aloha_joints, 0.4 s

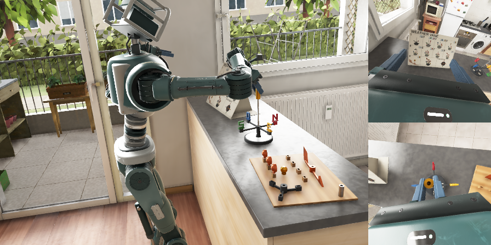R joints 90 31 -80 104 -118 80 58, 547 -61 241, 56 15 -81, 26 -97 0, 20. L joints -41 45 96 118 104 -73 159, 274 555 371, 95 -7 -29, -7 -100 0, 110. Torso joints 483. Base. Camera -75 -1347 612, 19 92 -33, 97 -23 -9
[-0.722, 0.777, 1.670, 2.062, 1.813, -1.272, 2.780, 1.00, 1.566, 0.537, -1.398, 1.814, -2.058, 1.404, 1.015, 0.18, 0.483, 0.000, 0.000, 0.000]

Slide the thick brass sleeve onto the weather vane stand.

[-0.722, 0.777, 1.669, 2.062, 1.812, -1.271, 2.780, 1.00, 1.477, 0.547, -1.448, 1.829, -2.161, 1.336, 1.048, 0.00, 0.483, 0.000, 0.000, 0.000]
